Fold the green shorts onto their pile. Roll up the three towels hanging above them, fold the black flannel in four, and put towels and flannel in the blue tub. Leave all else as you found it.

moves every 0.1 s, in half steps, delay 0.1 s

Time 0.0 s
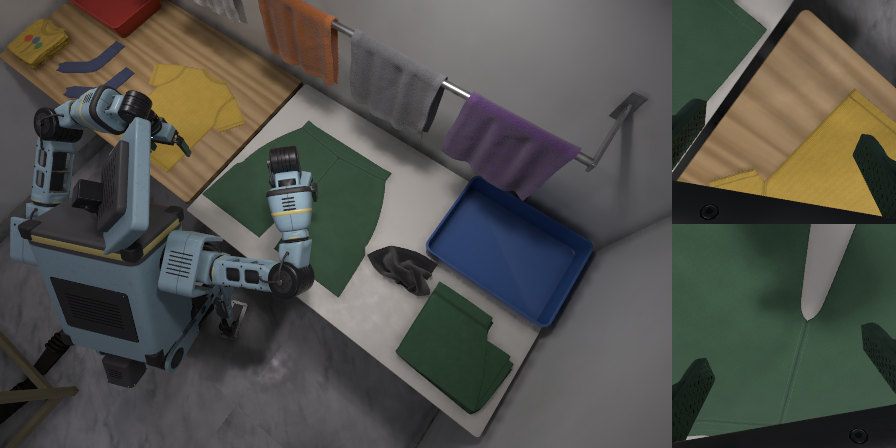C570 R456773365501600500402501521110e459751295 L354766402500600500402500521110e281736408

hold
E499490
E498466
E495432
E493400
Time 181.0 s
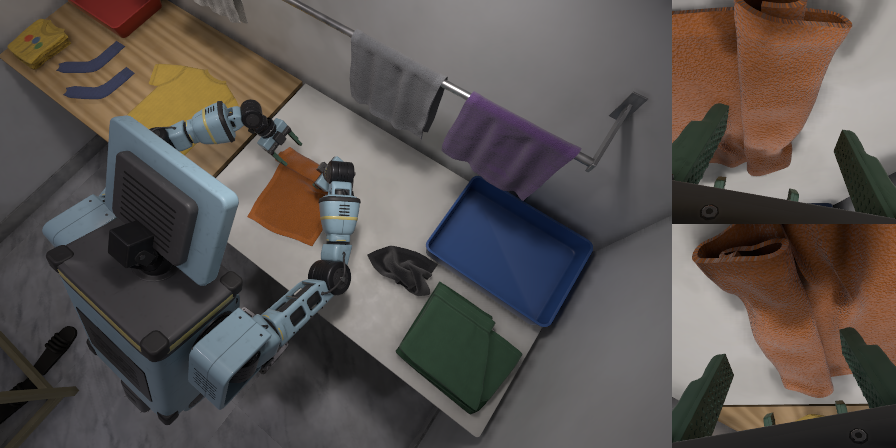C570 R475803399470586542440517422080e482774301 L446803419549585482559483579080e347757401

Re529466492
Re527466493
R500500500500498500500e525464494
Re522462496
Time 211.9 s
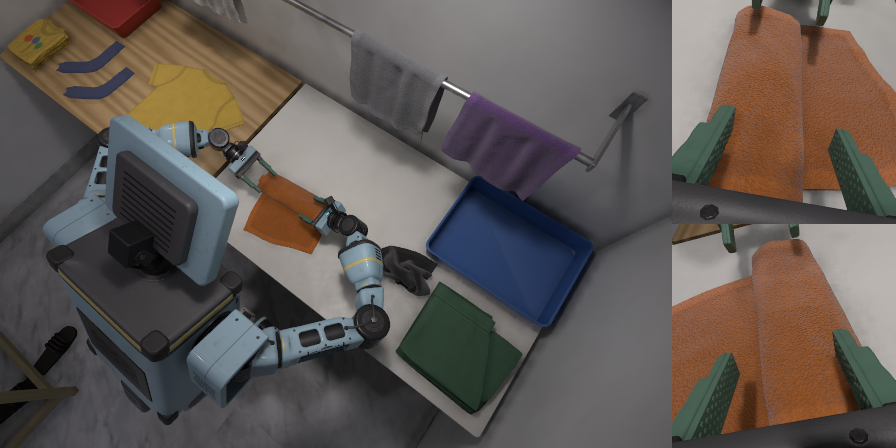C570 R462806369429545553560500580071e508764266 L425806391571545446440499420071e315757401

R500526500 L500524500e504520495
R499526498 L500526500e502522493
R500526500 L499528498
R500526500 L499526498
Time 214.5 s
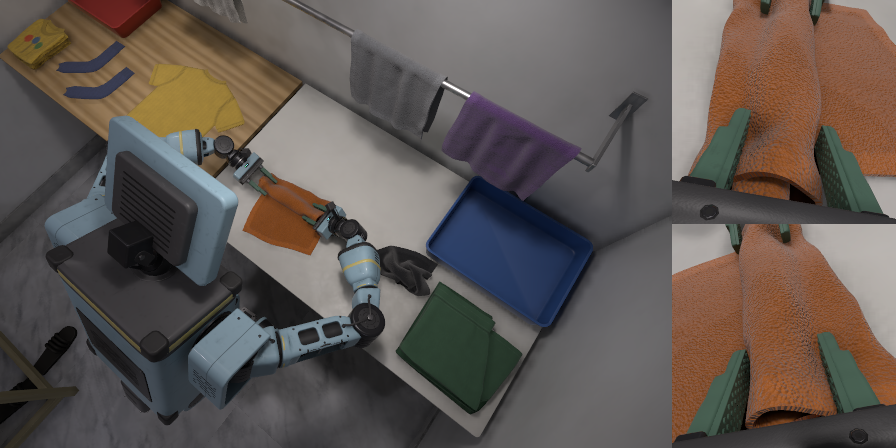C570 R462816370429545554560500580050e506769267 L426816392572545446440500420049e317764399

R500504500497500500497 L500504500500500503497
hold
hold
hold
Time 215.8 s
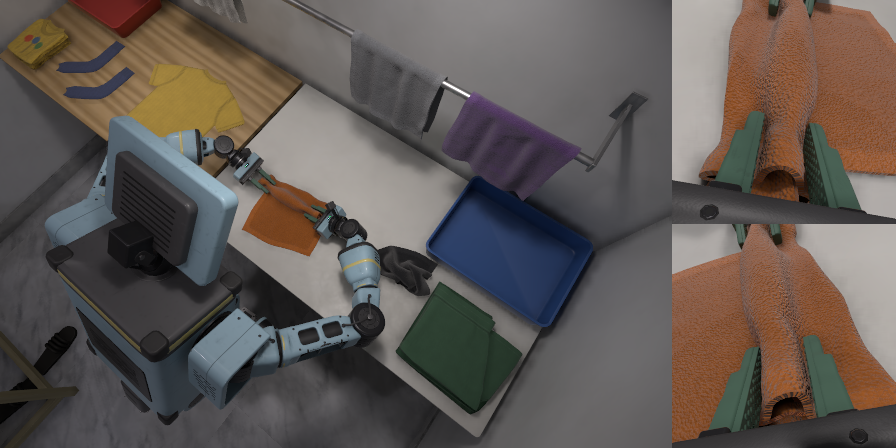C570 R462816370429545554560499580030e506769267 L426815392572545447441500420030e317764400

hold
hold
hold
R500504500500500500495 L498504501498502501495
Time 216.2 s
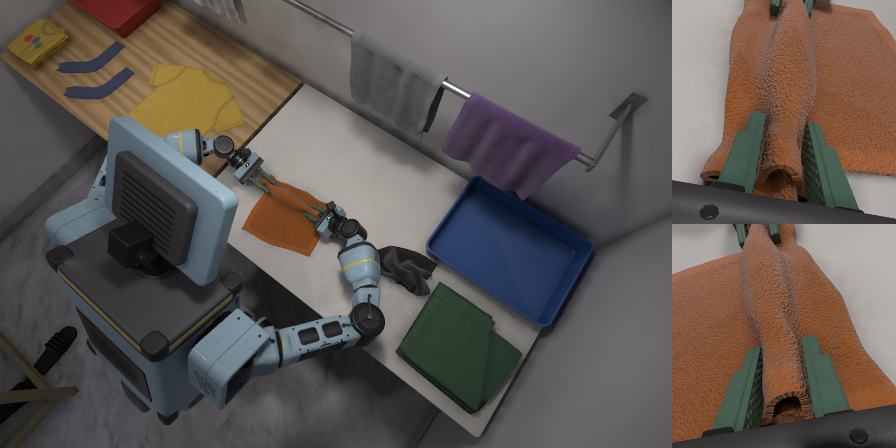C570 R462816370429545554560500580027e506769267 L426815392572545447441500419028e317764400

hold
R502504499500500500495 L500506500501500502495
hold
R500504500497500500500 L498506501
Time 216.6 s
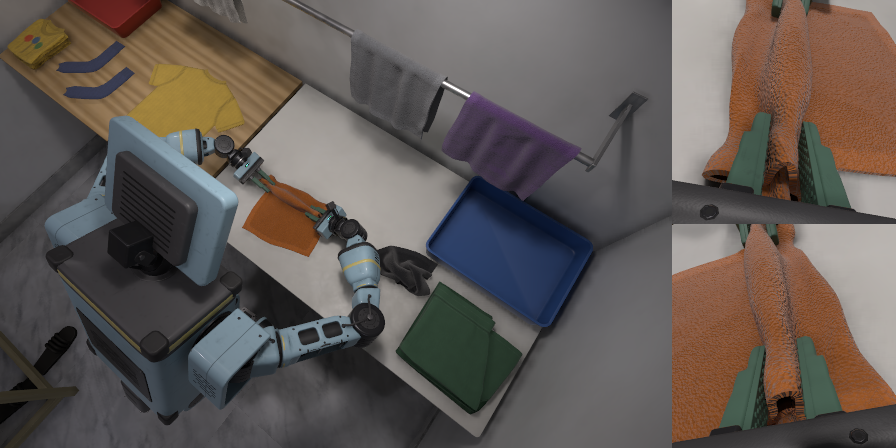C570 R462816370429545554560499580021e506769267 L426815392572545447440500420021e318764400

hold
R500504500497498500495 L498506501498500501495
hold
hold
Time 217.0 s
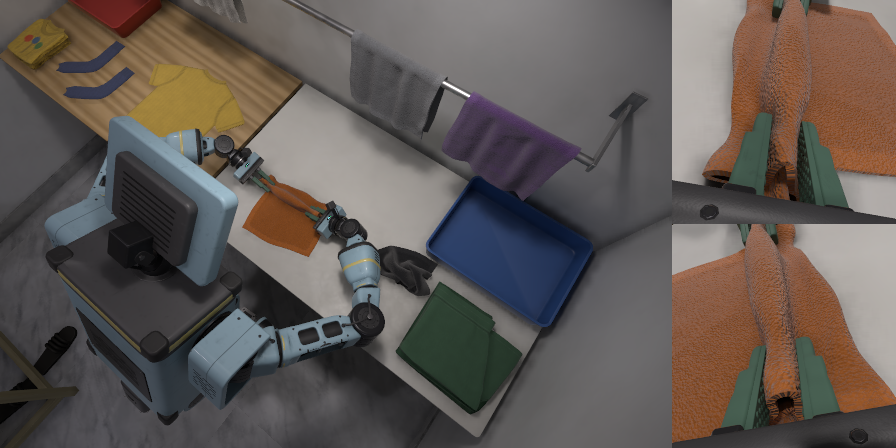C570 R462816370429545554560500580019e506769268 L426815392572544446440499420020e318764400

L498506501501500502500
R502504499500500500495 L498506501501500502495
hold
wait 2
R499490496500500500500 L496490498500500500495
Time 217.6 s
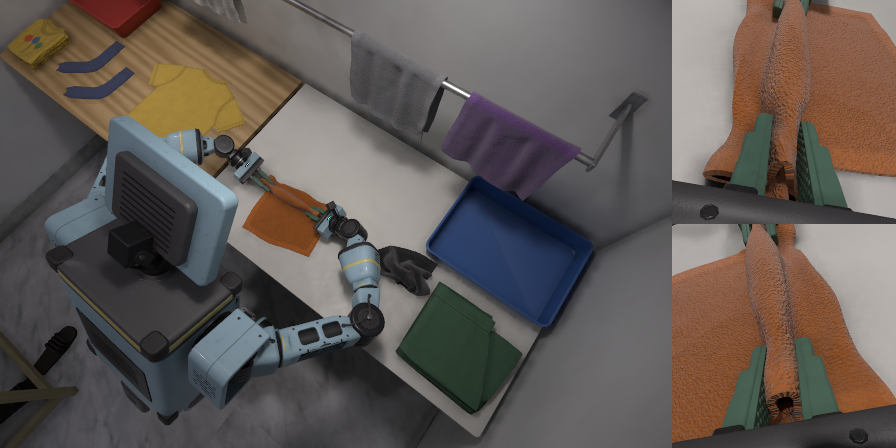C570 R462816370428545554560500580018e506769267 L426815392572544446440499420019e318764400

R497474492502500503500 L494474495498500497500
R494462492504500505505 L492464493496500495500
R494458492505500506500 L494462492495500494500
R496458491506500508500 L495458494494500492495
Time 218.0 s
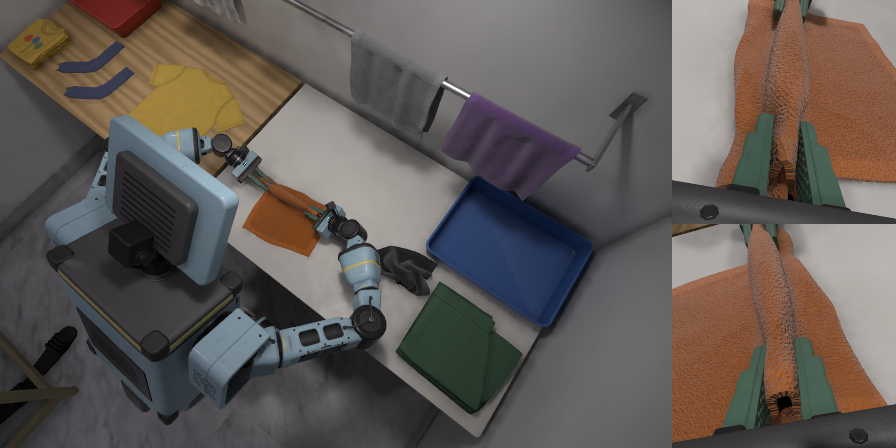C570 R461810369427542555560500580018e507768264 L425810391573542446440499420017e314762399

R496458491506500508500 L494458492494500492500
R496456491507500510500 L492458493493500490500e480504493
R493456490507500510500 L492458493493500490500e481512491
R495458489505500511500 L492458493493500490500e480514490
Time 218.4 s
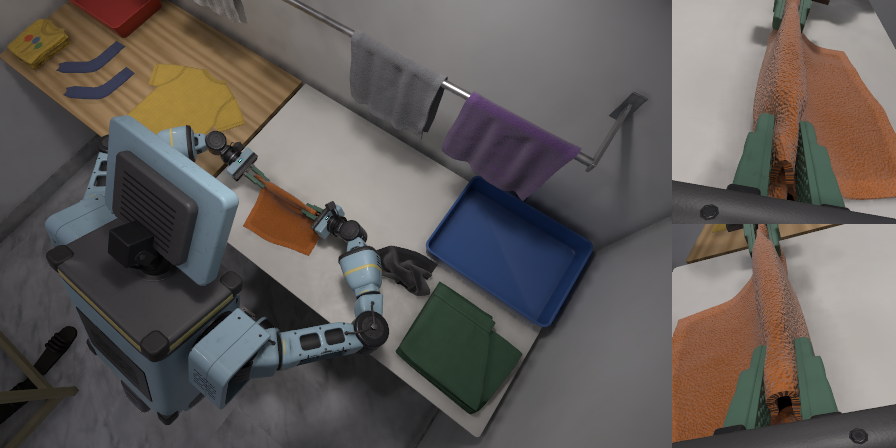C570 R460802367425536556560500580018e508767261 L424802389575535444441499420016e311762399

R496458491505500511500 L494456495493500490500
R496456491508500511500 L494456495493500490500
R496458488507500510500 L492458493493500490500e486512491
R496458488507500510500e499508481 L492458493492502489500e485520486
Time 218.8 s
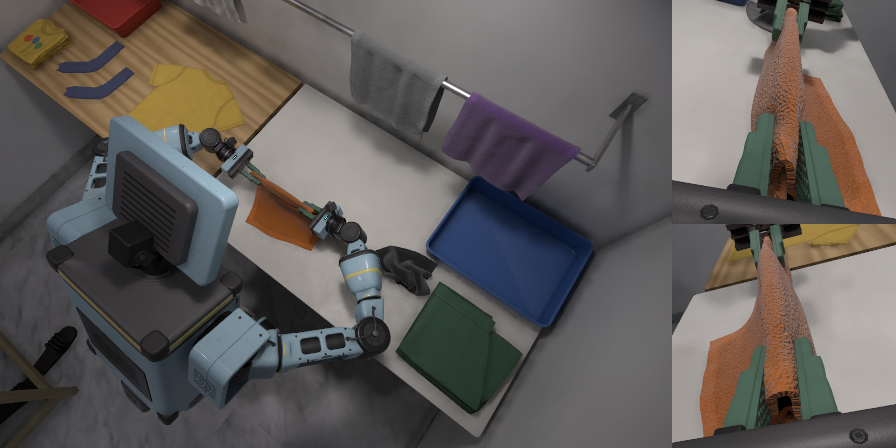C570 R459793365423527558560500580018e509767258 L423792388577527443441499419016e307763397

R496456491507500510500e497512482 L491456494492500489500e486518488
R497458490507500510500e495514484 L492456496493500490500e486510491
R499456488508500511500e495516484 L491458494493500490500e489510491
R499458488508500511500e495512484 L491456494493500490500e490514490
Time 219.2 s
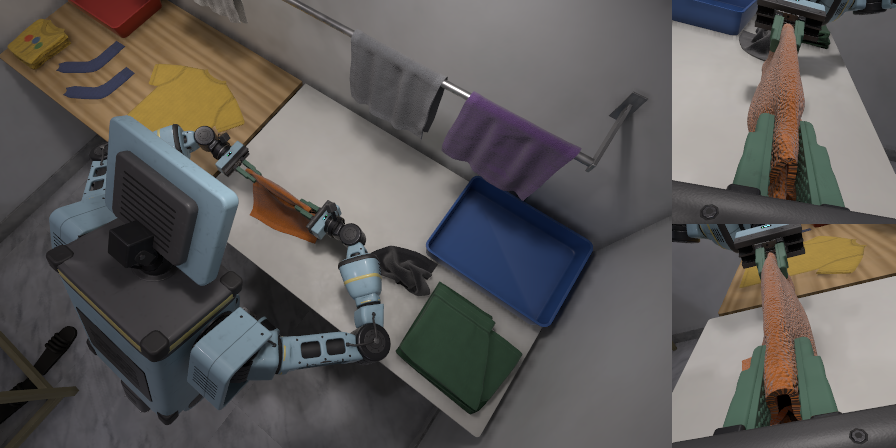C570 R457783363422519559560500580018e509769254 L421783386579518441440499420016e304767395

R499460488507500510500e495512486 L492460496493500490500e490516490
R501474492 L494474499
L496492501498500497500
hold
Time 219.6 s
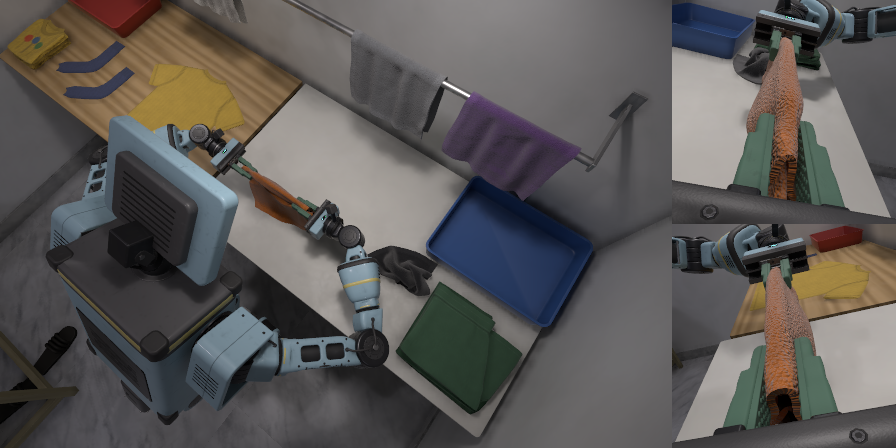C570 R456776361421511560560500580018e508771252 L420775384580511440440499420016e303769393

hold
hold
hold
hold
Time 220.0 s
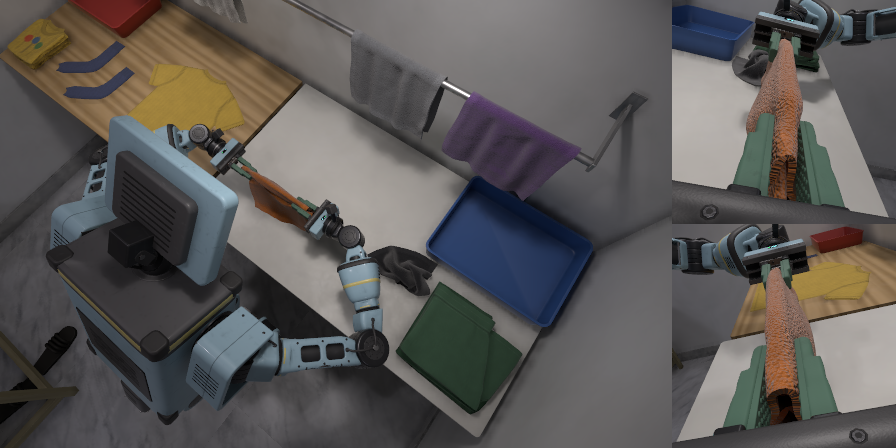C570 R456775361421511560560500580018e508771252 L420775384580511440440499420016e303769393

hold
hold
hold
hold
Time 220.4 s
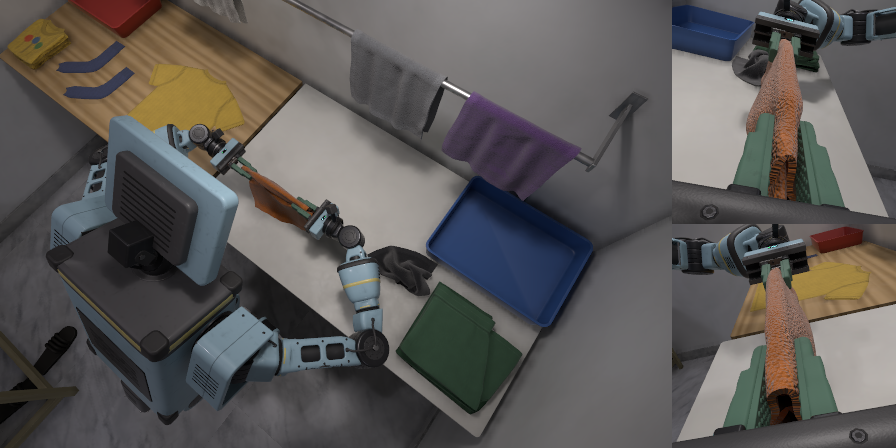C570 R456775361421511560560500580018e508771252 L420775384580511440440499420016e303769393

hold
hold
R504486502504500505500 L504486509496500495500e508514497
R506472505507500510500e490520503 L509472516493500490500e515526494
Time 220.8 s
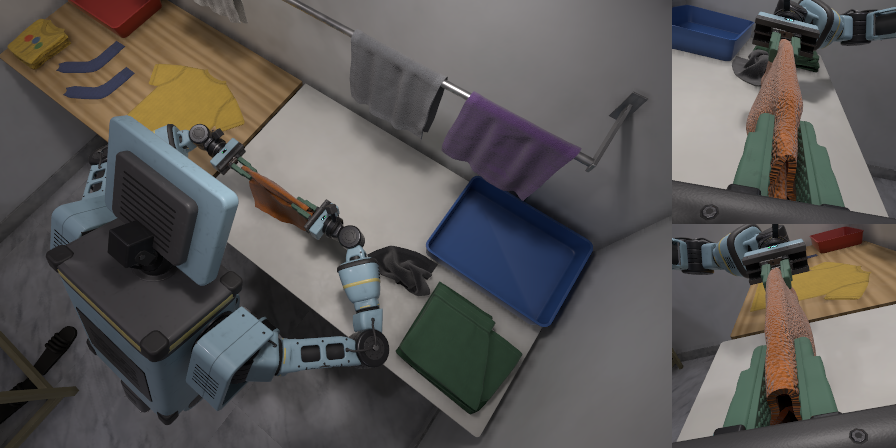C570 R456775361421511560560500580018e508771252 L420775384580511440440499420016e303769393

R506466505508500511500e485530503 L510466517492500489505e520530493
R506468505508500511500e484530505 L511468515492498489500e520528493
R504480502506500508500 L507480510494498492500e512518493
Le505508496
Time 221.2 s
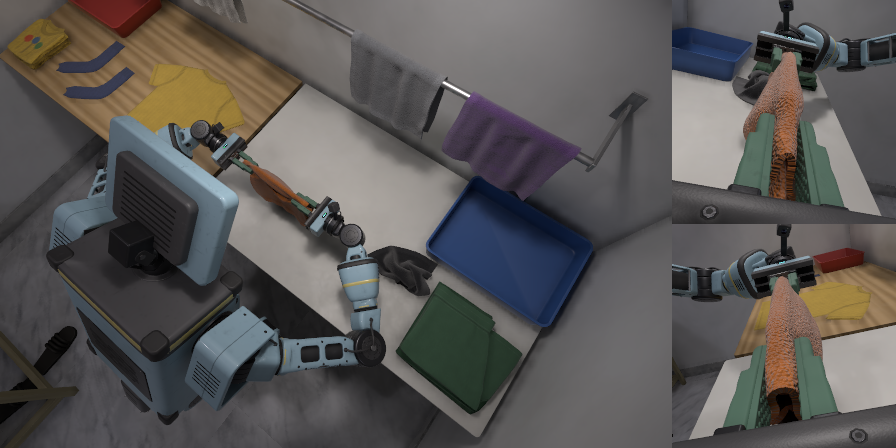C570 R456769362420502560560500580017e505776253 L422769387580502440440499420016e306775392

hold
hold
hold
hold
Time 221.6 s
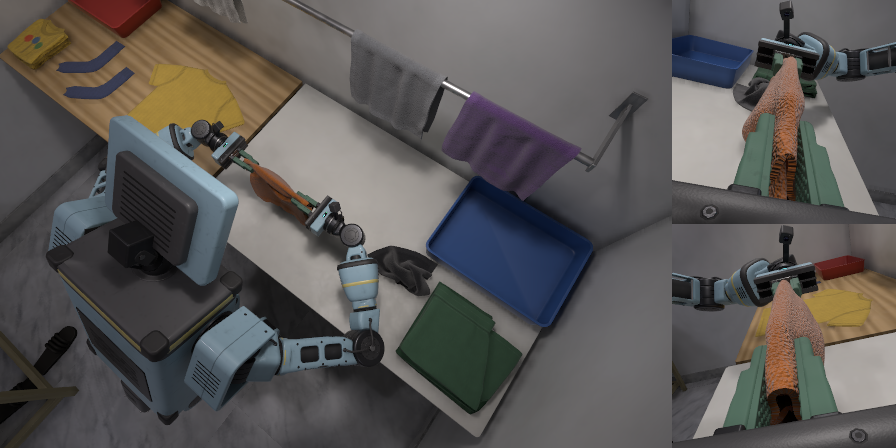C570 R456768362420500560560500580017e505776253 L423768387580500440440499420016e307776391

hold
R502490499e490508500 L500490503e505506494
R503472500502500499500e478508504 L500472503e513506483
R502454499e471498504 L497454502502500499500e516496478
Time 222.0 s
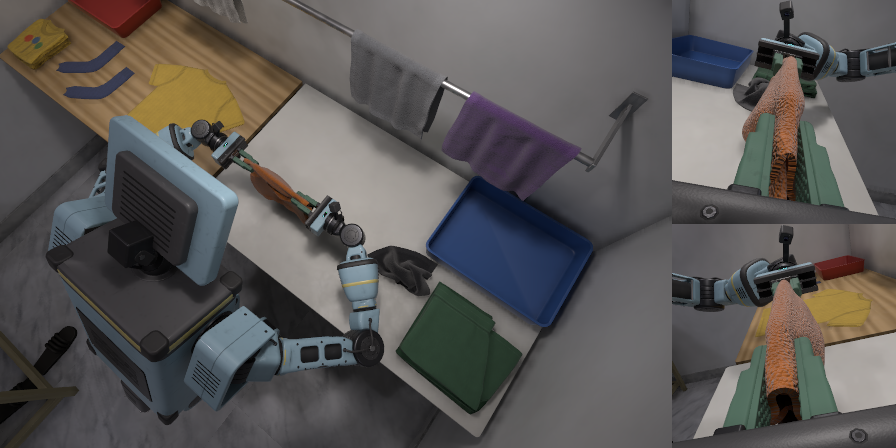C570 R456767362420500560560500580017e504777253 L423767387580500440440500420016e307776391

R502446499e469488505 L498446501e517484480
R503448500e470484507 L500446503e517480480
R504458499e469484505 L500456503e519480479
R503474500e465486503 L500474503e516484474
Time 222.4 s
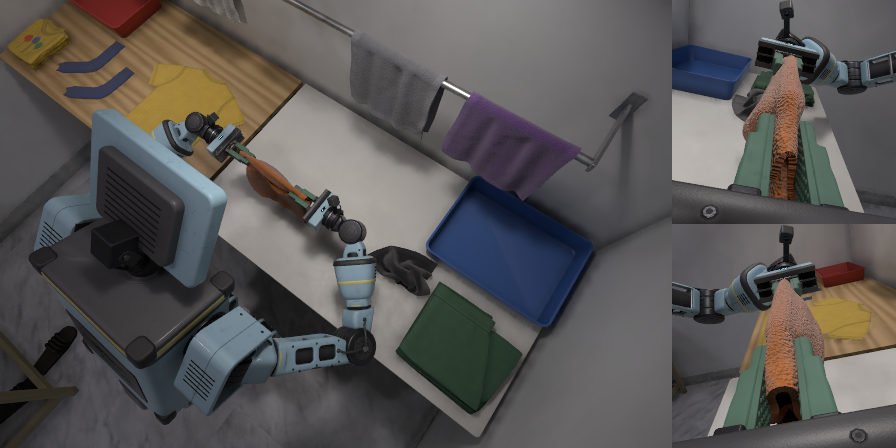C570 R456754362420500560560499580017e497773255 L423754387580500440440501420016e312772386

R503494500500500503500e464498502 L500496503496500501500e516494474
R503508500e477508499 L500508503e510506483
R502510499498500501500e492510499 L500510503498500501500e502508493
R503502498
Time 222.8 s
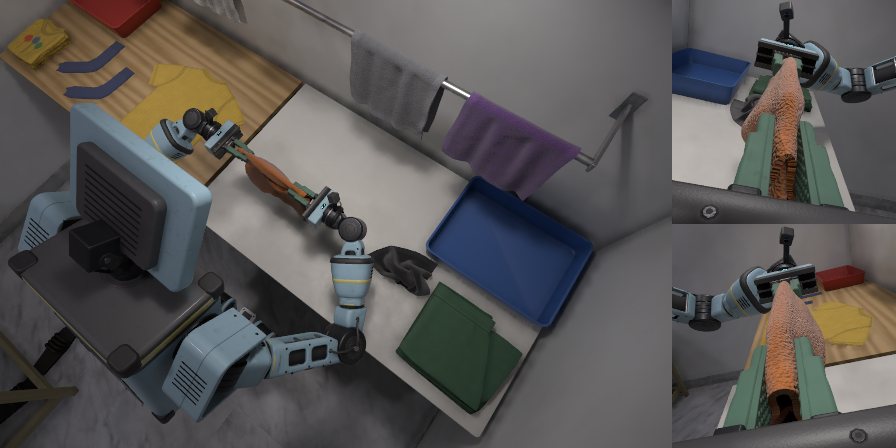C570 R456753363420500560560500580017e492773256 L423752387580500440440499420016e314771382

hold
hold
hold
hold
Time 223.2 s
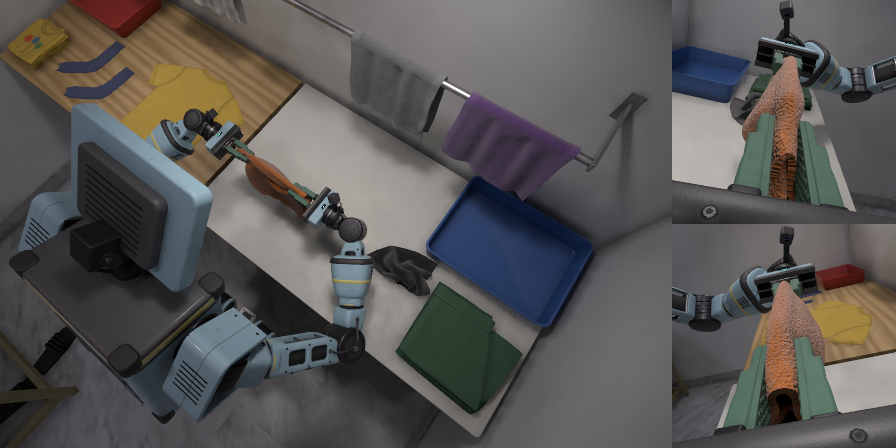C570 R456753362420500560560500580017e492774256 L423753387580500440440499420016e314772382

R502500499511500492500 L497498502513500491500
R502500499524500482500 L497498502524500482500
R503500498529500479500 L498500501529500479500
R504500499531500478500 L498500501531500478500
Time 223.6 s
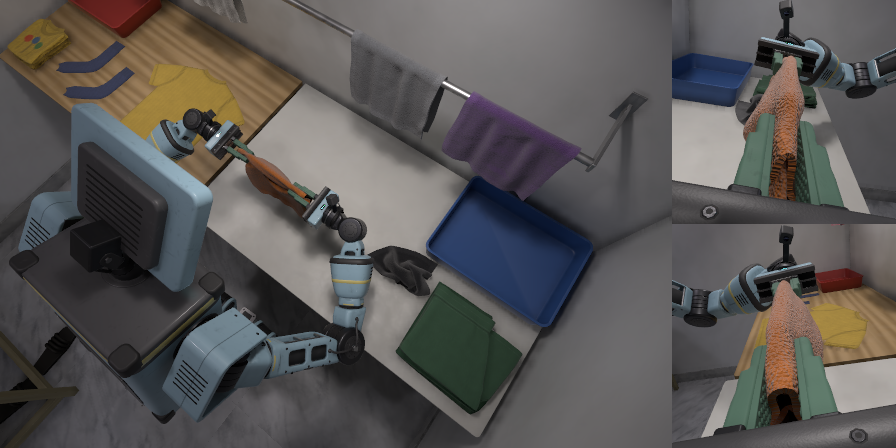C570 R456753362420500560560490580017e491774256 L423753387580500440440510420016e314772382

R504500499532500479500 L498500501530500476500
R503500498532500479505 L498500504531500478500
R503500498529500479500 L498500504531500478500
R502500499529500479500 L497498502531500478500
